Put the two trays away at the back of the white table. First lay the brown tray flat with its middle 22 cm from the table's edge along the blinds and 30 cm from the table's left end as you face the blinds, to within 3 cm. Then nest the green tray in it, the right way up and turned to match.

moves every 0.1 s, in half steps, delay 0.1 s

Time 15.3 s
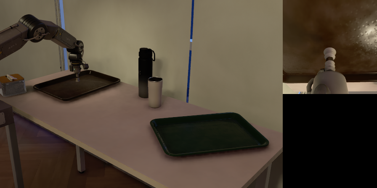C521 R407658707502600503445503416040e374573634

R531412455522500482500
R542426439524500478500
R551442431526500477500e492422418
R558458422524502474500e488434423
R559470417522502470500
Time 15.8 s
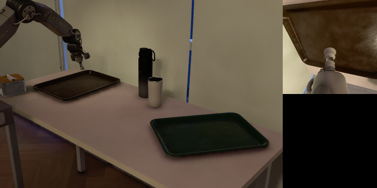C521 R418637691521595524448532420040e372548615

R559482417519502470500
R563490415516502469500
R563498415511502472500
R561502416504504476500
R555506426499504484500
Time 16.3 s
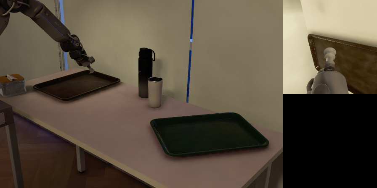C521 R435634667546581537459556428040e365537604

R547508438495504491500
R534508453494504494500
R522504470495502496500
R510502487497500499500
hold
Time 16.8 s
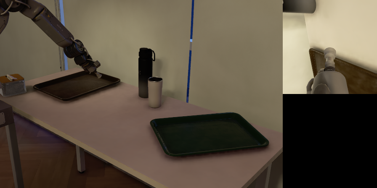C521 R445636654553579533462556427040e366537602

hold
hold
hold
B500496500
B500489500
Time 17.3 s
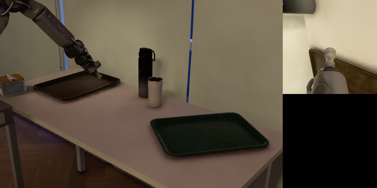C521 R445636654553579532462556427040e367537602

B500481500
B500474500
B500468501
B500461501
B500455500
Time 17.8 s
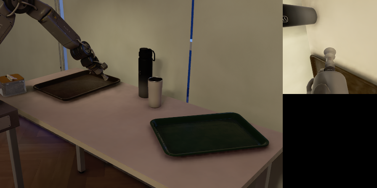C521 R457636643553579533462556427040e378537591

B500449500
B500444501
B500440501
B500437500
B500434500
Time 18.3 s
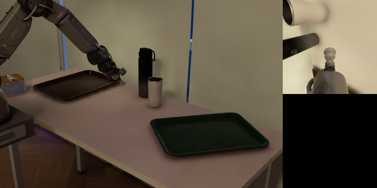C521 R480636622552579533462556427040e402537570

B500432501
B500431501
B500431501
B500431501
B500432501
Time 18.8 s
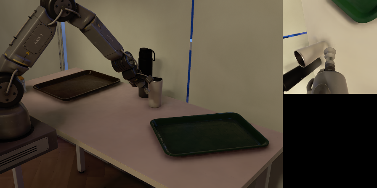C521 R508636597552579533462556426040e430537544

B500434500
B499438500
B499441501
B500445501
B500451500
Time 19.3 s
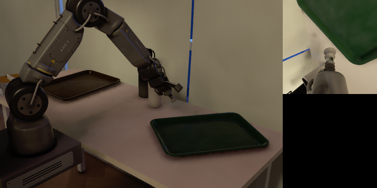C521 R532636576552579533462556426040e451537525

B500456500
B500462501
B500469501
B500476500
B500483500
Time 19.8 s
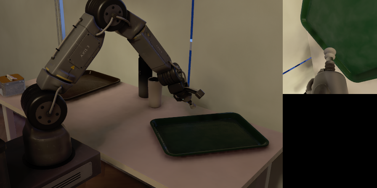C521 R548636561552579533462556426040e471537508

B500491500
hold
hold
hold
hold
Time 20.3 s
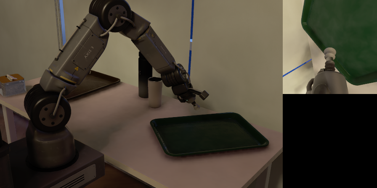C521 R550636559552579533462556426040e472537507

R504508502496500505500
R509516504493500511500
R519526505490500518500
R525532506484500524500
R526538508482500528500
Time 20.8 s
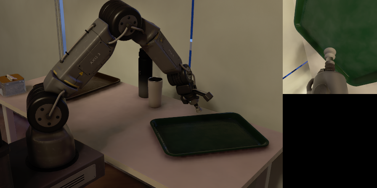C521 R553640560544586527457547423040e480541502

R524542509483500529500
R523546507483500529500
R520546506483500527460
R515546505484500524500
R512546504485500521500
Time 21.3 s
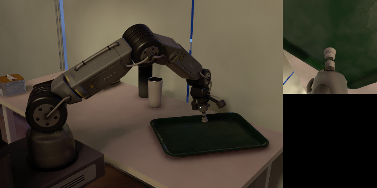C521 R560654562516598511447518417040e497563503

R511546503486500520500
R508544502490500518500
R503544501492500514500
R500540500492500510500
R500530500
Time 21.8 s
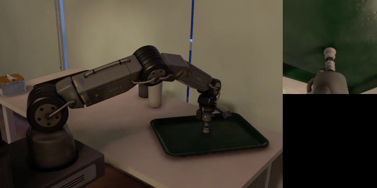C521 R561666563501600501446501416000e502580509

R500520500498500501500
R503508501
R501504502
hold
hold
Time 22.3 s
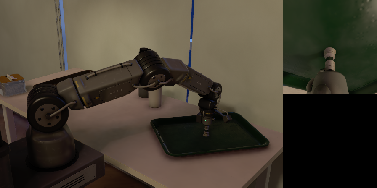C521 R562668563500600500446500416000e502582510

R498488501
R494470499
R476446496500498500500
R453434492500494500500
R431446486500482500500
R416468481500470500500e476424461
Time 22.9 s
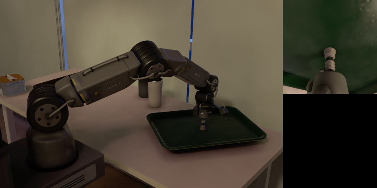C521 R554657561500600500449500414000e498566505

R411484482501466502500
R411492482501466502500
R411496482498466501500
R414496482498464501500
R416496481500464500500
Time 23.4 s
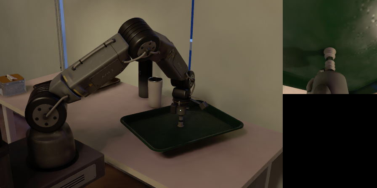C521 R532654557500600500477500403000e492553498

R416496481501466502500
R419498482499474503500
R430498485498482501500
R448498488500490500500
R467498492500496500500
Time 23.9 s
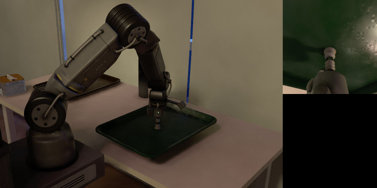C521 R510654552500600500505500400000e485543495

R486498497
hold
R500498500
hold
B500501500
B500504500
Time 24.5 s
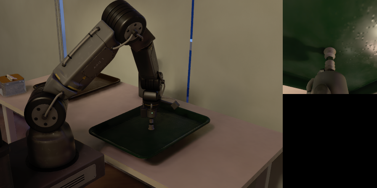C521 R505654551500600500507500400000e483542495

B500511500
B500519500
B500526500
B500533500
B500539500
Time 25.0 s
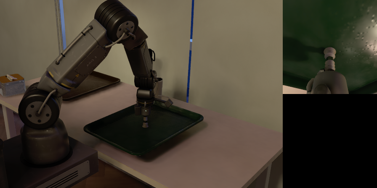C521 R497654559500600500507500400000e474542503

B500545500
B501551500
B501556500
B500560500
B500563500
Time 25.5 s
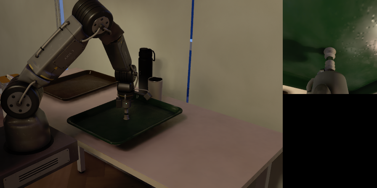C521 R475654578500600500507500400000e452542522

B501566499
B501569499
B500569500
B500569500
B500569500
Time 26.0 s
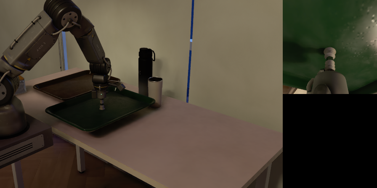C521 R447654604500600500507500400000e424542548

B501568500
B501565500
R500498500 B500562500
B500558500
B500554500
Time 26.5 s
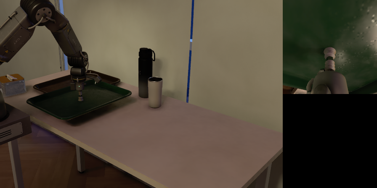C521 R420654628500600500507500400000e397542572

B501548500
B501543500
B500537500
B500530500
B500523500
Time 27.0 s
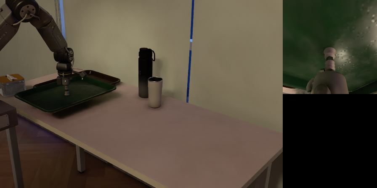C521 R403654643500600500507500400000e380542587

B500515499
B500508499
hold
hold
hold
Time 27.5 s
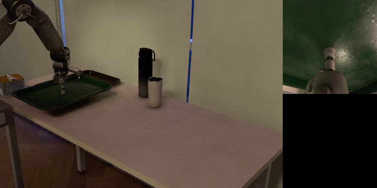C521 R400654646500600500507500400000e377542590

hold
hold
R508498514
R517498532
R527498556
R535498577
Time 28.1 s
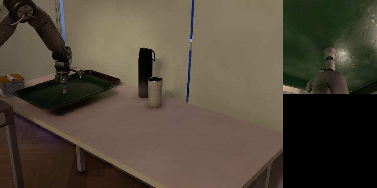C521 R402654649500600500507500400000e379543592

R539498591
R536498597
R531498601
R525498602502498499500
R514498604
